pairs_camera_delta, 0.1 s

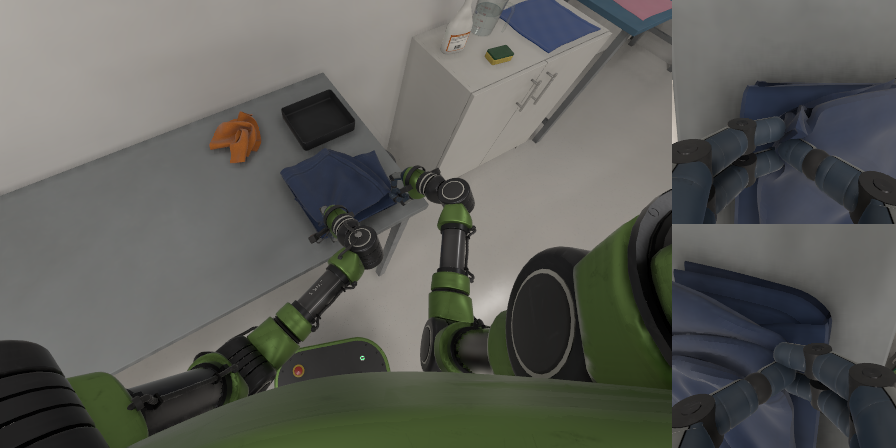R 176 -99 948, -32 10 94, 52 85 9, 0, tips 0 -1 140, 12 2 143, -12 6 145. L -21 1 899, -22 5 97, -47 -88 -6, 0, tips 0 5 141, 12 -8 144, -12 -6 144. Base. Camera 883, 0 -44 -90

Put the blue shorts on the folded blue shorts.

R: position x=+3 y=+3 z=-1 rotation rx=-0.1 ry=+0.4 rz=-0.2 thumb thumb_x=+0 thumb_y=+15 thumb_z=-9 index index_x=+0 index_y=-12 index_z=-6 middle middle_x=+0 middle_y=-17 middle_z=-9 | L: position x=+3 y=+3 z=-2 thumb thumb_x=+0 thumb_y=-17 thumb_z=-10 index index_x=+0 index_y=+16 index_z=-8 middle middle_x=+0 middle_y=+14 middle_z=-7 | base forward=+0 left=+0 turn_left=+0.0
